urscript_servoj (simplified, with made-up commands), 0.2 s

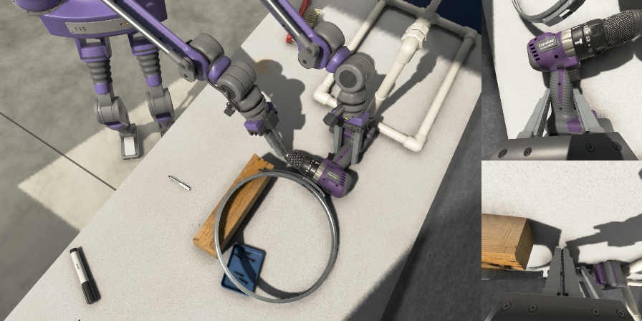R joints -43 67 106 -3 48 -3, 571 420 35, 41 43 -81, -72 69 1, 3. L joints 36 59 109 20 63 86, 620 585 31, 43 2 -90, -72 -59 -36, 41. Torso joints 287. Camera 1011 191 927, -43 12 -89, 21 98 3
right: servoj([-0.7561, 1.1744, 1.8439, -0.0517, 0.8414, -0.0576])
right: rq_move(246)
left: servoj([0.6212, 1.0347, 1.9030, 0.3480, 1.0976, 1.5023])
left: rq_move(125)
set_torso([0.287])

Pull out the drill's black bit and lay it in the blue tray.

right: servoj([-0.7548, 1.1628, 1.8470, -0.0628, 0.8634, -0.0586])
right: rq_move(255)
left: servoj([0.6221, 1.0582, 1.9027, 0.3393, 1.0700, 1.5314])
left: rq_move(157)
